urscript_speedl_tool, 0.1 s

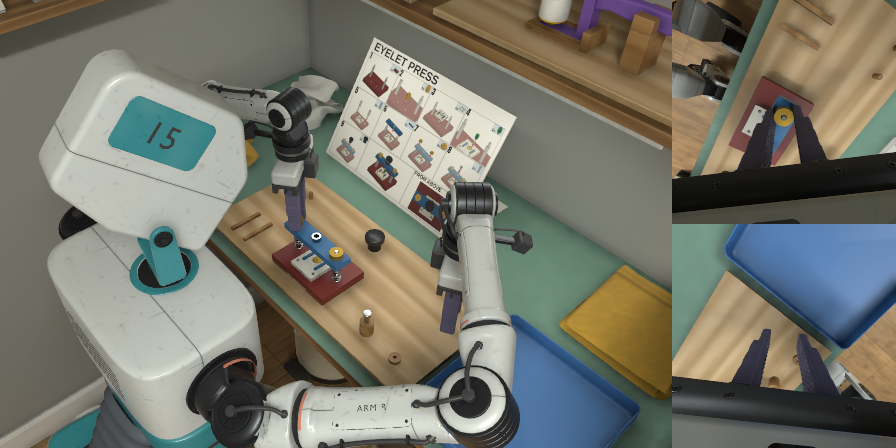R 190 908 726, 0 100 1, -33 0 -94, 38. L -83 916 977, 1 100 0, 21 0 98, 26. Base. Camera 1031, 0 69 72, 100 1 0

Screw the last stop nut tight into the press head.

speedl(in_tool([0.000, 0.000, 0.000, 0.00, 0.00, 0.00]), a=5) # right
rq_move(180) # right
speedl(in_tool([0.000, 0.000, 0.000, 0.00, 0.00, 0.00]), a=5) # left
rq_move(174) # left
set_base([0.000, 0.000, 0.00])
